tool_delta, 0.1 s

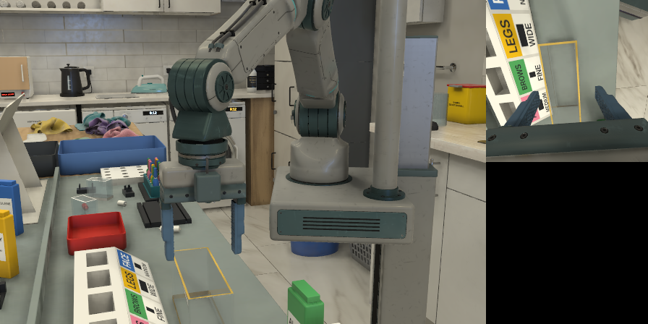R -57 268 674, -1 100 -1, 96 1 26, 84. Base. Camera 381, 0 21 98, 100 1 0

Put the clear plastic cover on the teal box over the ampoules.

R495497503 B500500500
